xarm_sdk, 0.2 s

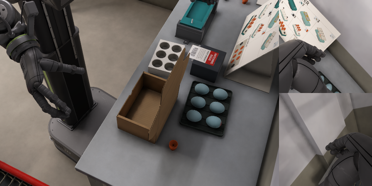R 461 -377 504, 80 39 -45, 43 -90 -3, 81, tips 13 -10 103, 18 89 104, 3 90 105, -11 90 102, -24 88 86. L 488 152 407, 69 -52 -49, -37 -85 39, 81, tips 13 10 103, 18 -89 104, 3 -89 105, -11 -90 102, -24 -88 86. Base. Camera 770 -587 989, -33 47 -82, 81 58 0
right.set_servo_cartesian([460.5, -377.0, 504.0, -176.5, -62.9, 22.2])
right.set_gripper_position(850)
right.move_thumb(12.5, -10.3, 103.3)
right.move_index(17.8, 89.0, 104.3)
right.move_middle(3.3, 89.6, 105.3)
right.move_ring(-10.6, 89.9, 102.2)
right.move_little(-23.7, 87.8, 85.8)
left.set_servo_cartesian([487.7, 151.8, 406.8, 142.0, -51.2, 8.0])
left.set_gripper_position(850)
left.move_thumb(12.7, 10.3, 103.3)
left.move_index(17.7, -89.0, 104.3)
left.move_middle(3.3, -89.5, 105.3)
left.move_ring(-10.5, -90.1, 102.1)
left.move_little(-23.6, -87.9, 85.7)
base.move(0.0, 0.0, 0.0)

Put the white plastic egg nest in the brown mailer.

right.set_servo_cartesian([461.5, -376.7, 503.8, -176.6, -62.9, 22.2])
left.set_servo_cartesian([488.5, 152.2, 406.5, 141.9, -51.3, 8.1])
base.move(6.5, 32.5, -6.5)
